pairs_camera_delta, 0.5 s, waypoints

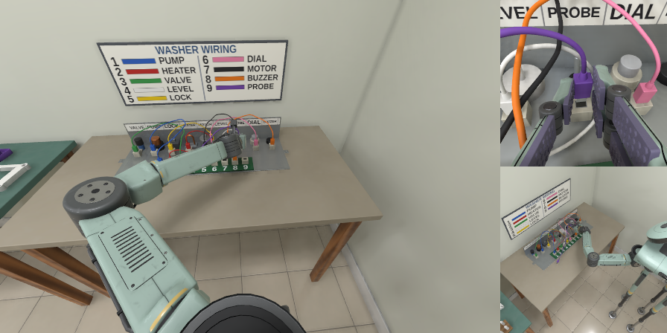R -52 -126 849, 6 -24 97, 100 -1 -6, 17. Base. Head -5 42. Camera 554, 0 -74 -67

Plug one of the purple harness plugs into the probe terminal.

position x=+0 y=+11 z=+16 rotation rx=-1.1 ry=+0.6 rz=+0.0 grip=-17 | base forward=+0 left=+0 turn_left=+0.0 | head pan=-0.1 tilt=+0.0
